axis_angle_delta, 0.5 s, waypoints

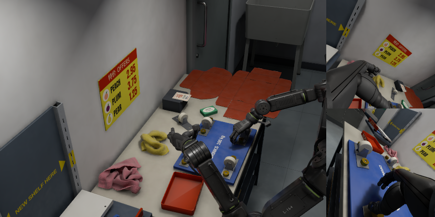R 458 -290 50, 10 9 -99, 71 70 13, 41, tips 17 14 104, 20 67 105, 5 68 106, -8 34 55, -18 33 50. L 575 125 384, 6 -97 -22, -97 -11 22, 81, tips 13 10 103, 18 -89 104, 3 -89 105, -11 -90 102, -24 -88 86. Base. Camera 162 1170 1249, 36 -75 -56, -91 -41 -4

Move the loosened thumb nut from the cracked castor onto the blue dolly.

right position: -0.6 -2.6 -0.4; rotation: -0.70 0.72 -0.01 7.3; gripper: 4.4; thumb: -0.4 -0.3 0.0; index: 0.0 0.0 0.0; middle: 0.0 0.0 0.0; ring: 0.0 0.0 0.0; little: 0.0 0.0 0.0
left position: 0.1 -0.1 0.0
base: 0.0 0.0 0.0
